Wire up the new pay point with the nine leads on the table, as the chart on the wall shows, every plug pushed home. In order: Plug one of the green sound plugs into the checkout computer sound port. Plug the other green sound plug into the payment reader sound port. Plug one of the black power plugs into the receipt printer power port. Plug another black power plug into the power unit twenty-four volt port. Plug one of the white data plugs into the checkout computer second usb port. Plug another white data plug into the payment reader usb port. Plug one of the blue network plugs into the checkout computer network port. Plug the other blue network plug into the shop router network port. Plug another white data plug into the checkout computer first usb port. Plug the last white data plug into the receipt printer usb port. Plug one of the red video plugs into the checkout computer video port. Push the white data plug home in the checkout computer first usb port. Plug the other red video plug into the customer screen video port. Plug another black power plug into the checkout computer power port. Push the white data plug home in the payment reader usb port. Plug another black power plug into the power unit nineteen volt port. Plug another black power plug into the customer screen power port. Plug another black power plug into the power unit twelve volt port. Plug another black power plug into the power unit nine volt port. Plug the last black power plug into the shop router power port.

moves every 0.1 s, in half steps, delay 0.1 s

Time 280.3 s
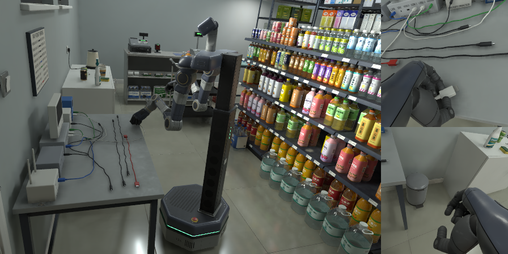C521 R473644788486594469410500543012t518528606i518566608m507543574r490540566l478540560e535648748 L421677702474593525568500573004t519467606i518440608m506457568r490460561l479460555e489649643

L501436498t500487493i502513493m500500497r500499497l500499498
L501470498t501485492i503515491m500500497l500499498
Lt501486493i503514492r500499498l500499498
Lt500491495i502510494m500499498r500499498l500499498
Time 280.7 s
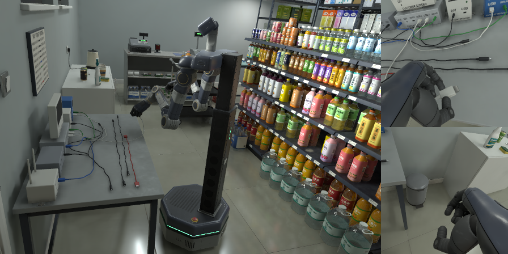C521 R473644788485594469410500543012t518528606i518566608m507543574r490540566l478540560e535648748 L421666702474593525568500573004t519467606i519440608m506457564r490459558l478459552e485648644

Lt500492496i500508495
Lm500499499r500499499
Lr499498500
hold
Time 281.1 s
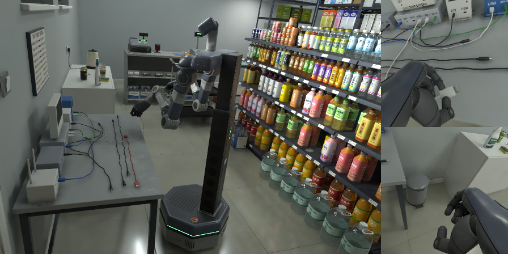C521 R473644788485594469410500543012t518528606i518566608m507543574r490540566l478540560e535648748 L421666702474593525568500573004t518467606i518440608m506456563r490458556l478458551e485648644

B505500499
B514500499
B524501498
B534501497
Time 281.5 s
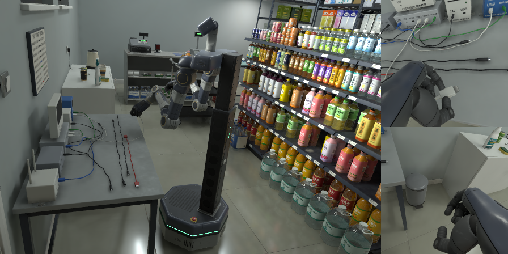C521 R471644790485594469410500543012t518528606i518566608m507543574r490540566l478540560e530648750 L419666703473593525568500573005t518467606i518440608m506455563r489457556l478458551e480648646

B542501496
B549501496
B553501496
B555501495
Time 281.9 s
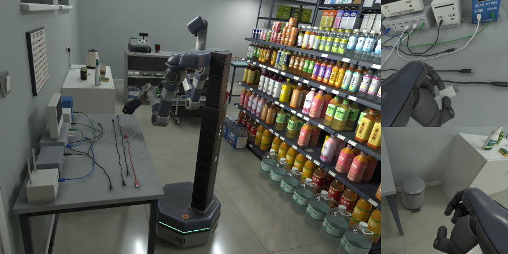C521 R453644798485594469410500544012t518528606i518566608m507543574r490540566l478540560e512648758 L400666713474593525569500572005t518467606i518440608m506455563r489457556l478458551e460648655

L501498498 B555501495
B554501496
B550501496
B544501496
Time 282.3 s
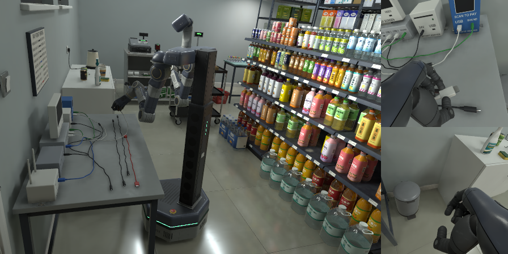C521 R433644810485594469411500545012t518528606i518566608m507543574r490540566l478540560e491648768 L379666725475593525570500571005t518467606i518440608m506455563r489457556l478458551e439648666

B536501497
B527501498
B517501498
hold
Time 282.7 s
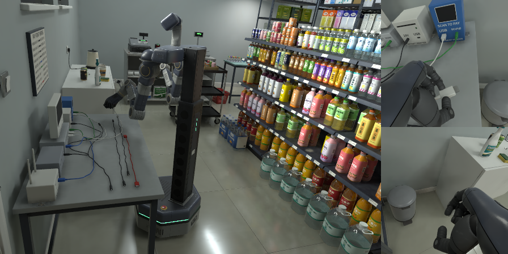C521 R421644816485594469411500546012t518528606i518566608m507543574r490540566l478540560e481648773 L366666732475593526571500571005t518467606i518440608m506455563r489457556l478458551e427648671

hold
hold
hold
hold
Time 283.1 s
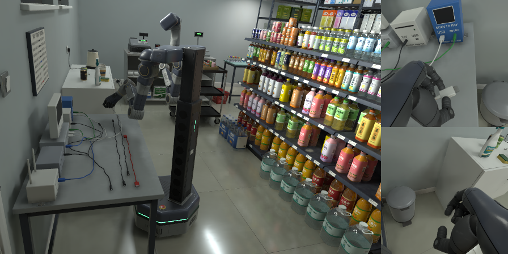C521 R421644816484594470411500546012t518528606i518566608m507543574r490540566l478540560e481648773 L366666732475593526571500571005t518467606i518440608m506455563r489457556l478458551e427648672

hold
hold
hold
hold
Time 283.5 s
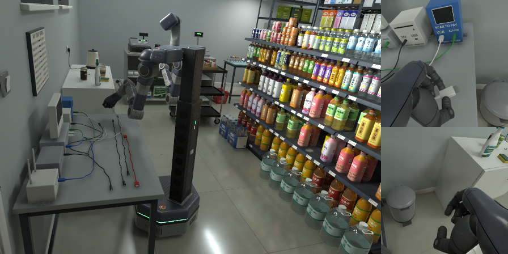C521 R420644817484594470411500546012t518528606i518566608m507543574r490540566l478540560e481648774 L365666732475593526571500571005t518467606i518440608m506455563r489457556l478458551e427648672

hold
L489500470500484500500
L479500440499468502500
L475500428499464502500
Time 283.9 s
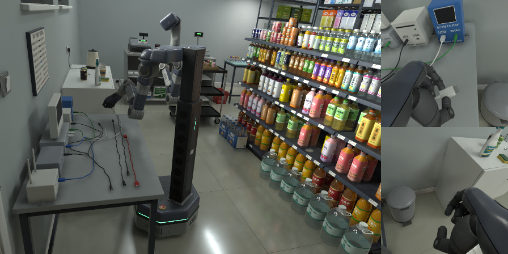C521 R420644817484594470411500546012t518528606i518566608m507543574r490540566l478540560e481648774 L364666728473593523565500576005t518467606i518440608m506455563r489457556l478458551e427648671

L475500428500462500500
L475498428498462499500
L474498430497462500500
L473500431499462502500
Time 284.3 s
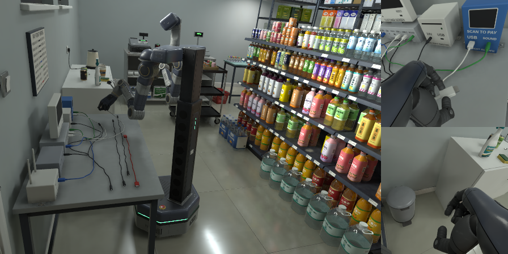C521 R420644816484594470411500546012t518528606i518566608m507543574r490540566l478540560e481648774 L358666712467593514541501591005t518467606i518440608m506455563r489457556l478458551e427648671

L473500431499462502500
L474498430499464502500
L476500431497464500500
L476504431497462500500
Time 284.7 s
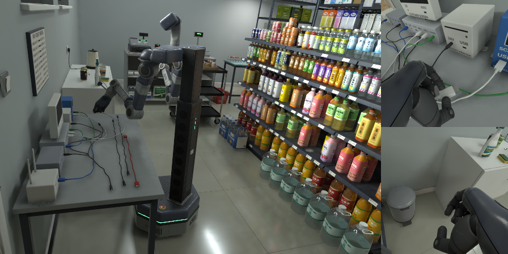C521 R420644816484594470411500546012t518528606i518566608m507543574r490540566l478540560e481648774 L351666696464593503513502599005t518467606i518440608m506455563r489457556l478458551e425648671

L475506432499462502500
L474510440499464502500e470490498
L475516450499464502500e466488503
L477528466498462499500e465486514
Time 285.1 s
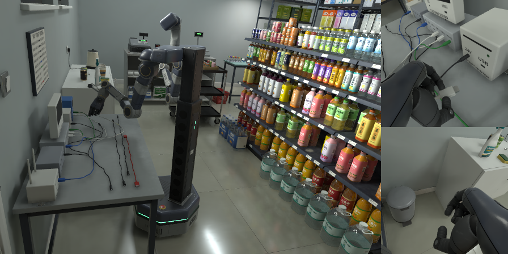C521 R420644816484594470411500546012t518528606i518566608m507543574r490540566l478540560e481648774 L345668682464593492485503599005t518467606i518440608m506455563r489457556l478458551e419646671

L480534483498466499500
L489522495499478502500
Lt500490495i502511494
Lt500491496i502510495m500499500r500500499
